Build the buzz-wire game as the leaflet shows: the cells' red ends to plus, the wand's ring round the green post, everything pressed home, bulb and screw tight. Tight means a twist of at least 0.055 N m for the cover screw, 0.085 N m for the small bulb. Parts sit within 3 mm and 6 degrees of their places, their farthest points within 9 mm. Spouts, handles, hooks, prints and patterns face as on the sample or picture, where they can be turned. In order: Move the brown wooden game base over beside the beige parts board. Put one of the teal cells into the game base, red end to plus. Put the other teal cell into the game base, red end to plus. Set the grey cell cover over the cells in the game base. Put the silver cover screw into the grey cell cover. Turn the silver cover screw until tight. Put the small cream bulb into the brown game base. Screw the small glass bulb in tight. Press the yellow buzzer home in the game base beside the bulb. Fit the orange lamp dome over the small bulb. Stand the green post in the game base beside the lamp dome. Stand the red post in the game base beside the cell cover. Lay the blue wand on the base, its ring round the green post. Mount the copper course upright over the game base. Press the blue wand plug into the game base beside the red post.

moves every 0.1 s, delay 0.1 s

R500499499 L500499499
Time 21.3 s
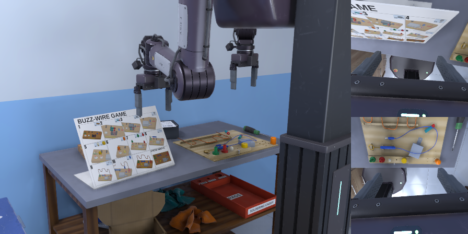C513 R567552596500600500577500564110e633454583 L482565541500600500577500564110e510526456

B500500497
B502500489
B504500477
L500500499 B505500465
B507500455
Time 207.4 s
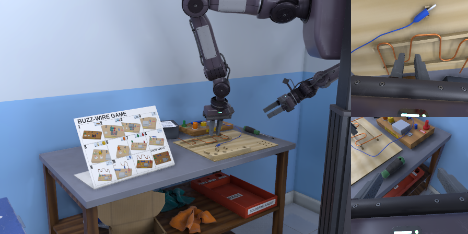C513 R607593662416555507509500600110e719511625 L541605614492597525405500468019e518472569

L500510498
L500512499
L500510500
L501507501
L501504500
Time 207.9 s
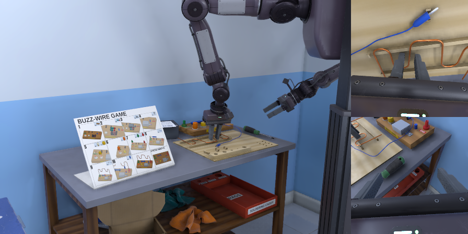C513 R607593662417555507509500600110e719511625 L541610614492597525405500468019e518476572

hold
hold
L500499499500500500481
hold
hold
L501499500
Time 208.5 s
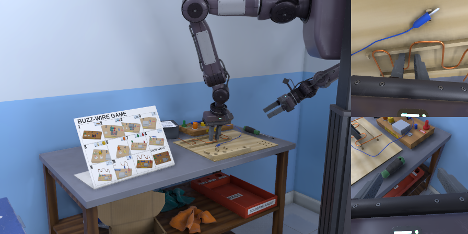C513 R607593662416555507509500600110e719511625 L541611614492597525405500468011e518477573

hold
hold
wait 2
L501495499
L501491499499498499500
L500487498496491497500
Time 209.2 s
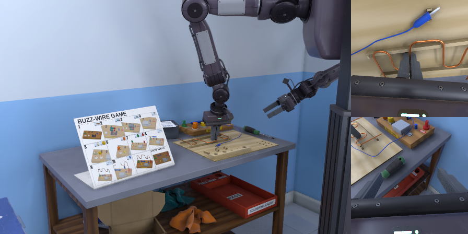C513 R607593662416555507509500600110e719511625 L541611615492597524405500468002e518476573

L500484498493482495500
L501481499490474492500
L501478501489469490500
L501478504490467488500
L501478507492467487500
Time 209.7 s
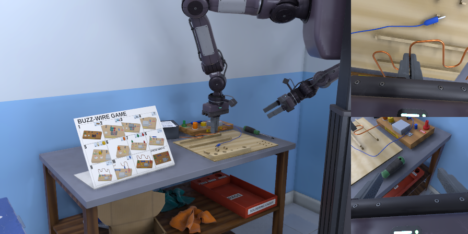C513 R607593662416555507509500600110e719511625 L541602615498600509424504435002e518472569

L501479510493467486500
L501481513495467485500
L500483516498467484500
L499484518500468484500e500498490
L498485521502468484500e501501490
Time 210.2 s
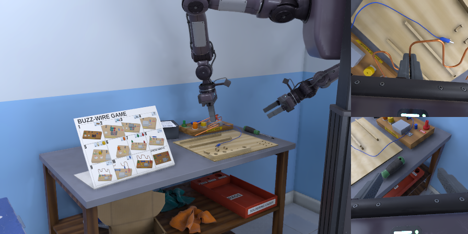C513 R607593662416555507509500600110e719511625 L541591621523597504480509402002e518470566

L498486523504467485500
L497488524506467486500
L496489525508468486500
L494490526510468487500
L493491526511467488500
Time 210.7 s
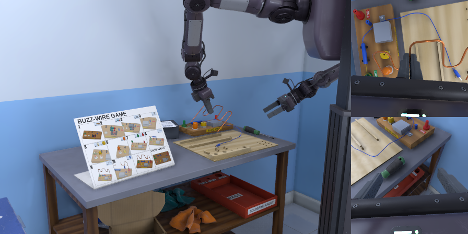C513 R607593662416554507509500600110e720511625 L539585635540586532543514411002e518469559

L492492526512467490500
L492493527514467492500e500510494
L491494527515467494500e498513504
L489494527516467496500e497511520
L488495526516467498500e496512538
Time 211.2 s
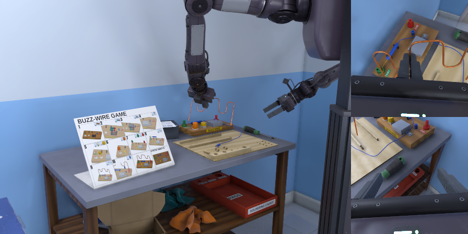C513 R607593662417555507509500600110e719511625 L534581650521567571589517457002e519472556

L488496524516467499500e497519547
L488495523516467502500e501527552
L488497521516467504500e508538553
L489498517514469505500
L491501512512472505500
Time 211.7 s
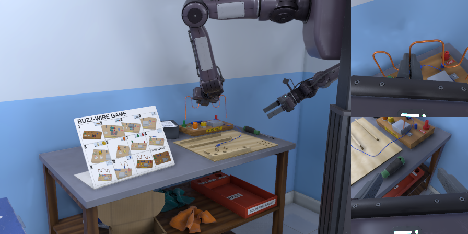C513 R607594662416555507509500600110e719511625 L526578664471541586595520522002e519483579

L494499510509480504500
L497501504505487503500
L499500501502493502500
hold
hold
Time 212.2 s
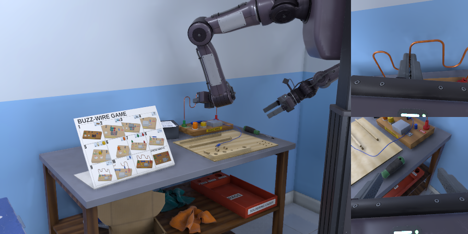C513 R607593662416555507509500600110e719511625 L523579669442527577581520555002e525498593

hold
hold
hold
L502499499
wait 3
L501500499501500501500
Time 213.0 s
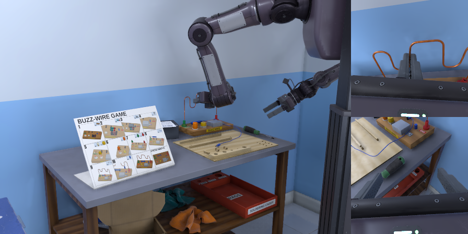C513 R607593662416555507509500600110e719511625 L523579669442527576581520555002e525498593

L501501499502500501500
L501502498
L501502498
L501503499
L501502499
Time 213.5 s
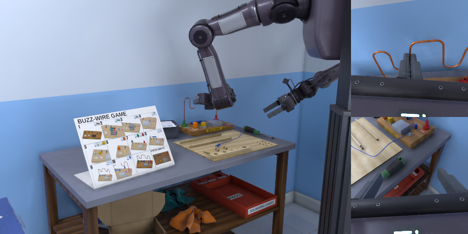C513 R607593662416555507509500600110e719511625 L523581669441526577581520555002e526500594

L501501499
hold
hold
L501503499
L501507499
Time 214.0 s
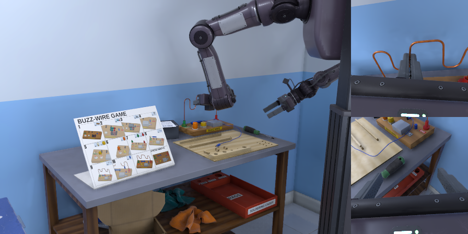C513 R607593662416555507509500600110e719511625 L523581669441526577581520555002e527500595

L501509499
L501510500
L502511499
L502510499
L502510499
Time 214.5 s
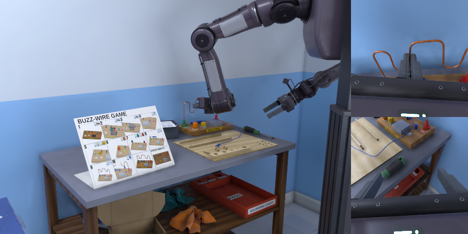C513 R607593662416554507509500600110e719511625 L523585669441525577581520556002e528504596

hold
hold
L502506499
L502502499
L502500499
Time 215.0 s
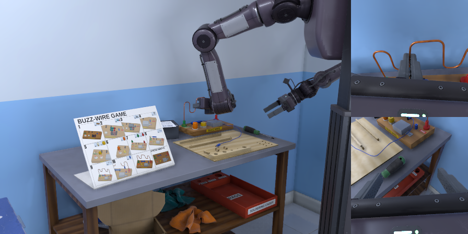C513 R607593662416554507509500600110e719511625 L523585668440524577580520556002e529504596

L502500499499501500511
hold
L502499499
hold
hold
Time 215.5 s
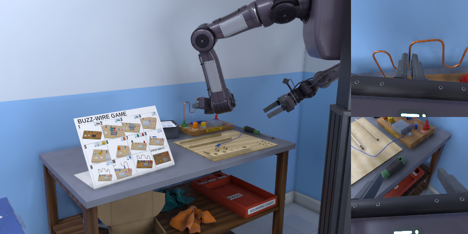C513 R607593662416555507509500600110e719511625 L523585669441525577581520555013e528504596

hold
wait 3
L500498498
hold
hold
hold
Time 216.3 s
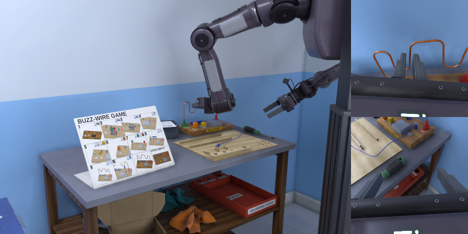C513 R607593662416555507509500600110e719511625 L523585668441525577581520555013e528503595

L504497496
L507495491
L509494487
L511493485498501499510e497499492
L511496481491504495500e484478479
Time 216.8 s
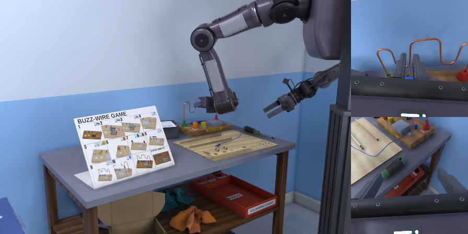C513 R607593662416555507509500600110e719511625 L526583665442526577581520555013e528503595

L511499475482508490500
L512502472478511488500
L513504470477511487500
L514506469475511488500
L513508468474511490500
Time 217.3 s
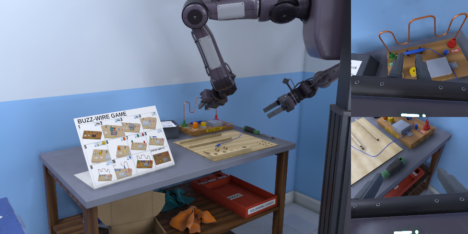C513 R607593662416554507509500600110e719511625 L532584651462561569592520533023e518482577

L512509467473511491500
L512510464471512492500
L512511460468513493500
L511512457466513495500
L510512456465513497500
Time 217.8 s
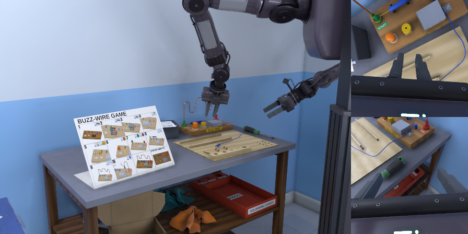C513 R607593662416554507509500600110e719511625 L539590632486594532599515501023e518470565

L509513458464513500500
L508514459464513502500
L508515460464514504500
L507516460465514506500
L506513468470512507500e521538552
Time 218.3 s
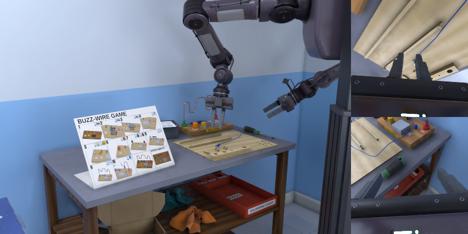C513 R607593662417555507509500600110e719511625 L543598610484595471595506468023e519483582

L505511476476509507500e524529548
L503510481481508507500e526517547
L501508484484507506500e527511543
L500505489488505505500e525509535
L500503493493503503500e517506521
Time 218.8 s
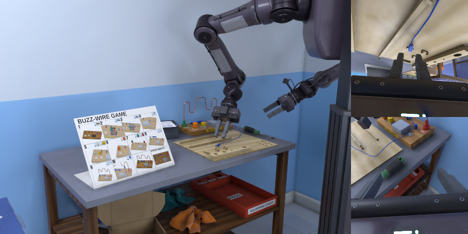C513 R607593662416555507509500600110e719511625 L545604599468574441588500452023e531496607

hold
hold
L501500499500500501500
hold
L501499500500500500500
